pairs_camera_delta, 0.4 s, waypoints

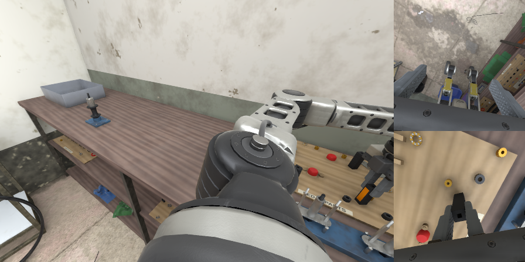R 508 168 460, 0 85 53, -5 52 -85, 20. L -426 127 -20, 0 85 52, 27 -50 82, 110. Base. Head -74 32. Camera 455, 0 -85 -52

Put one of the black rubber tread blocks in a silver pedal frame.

R: position x=-34 y=-45 z=-36 rotation rx=-0.1 ry=+0.5 rz=+0.5 grip=-10 | L: position x=+0 y=+0 z=-1 | base forward=+0 left=+0 turn_left=+0.0 | head pan=+0.1 tilt=+0.0
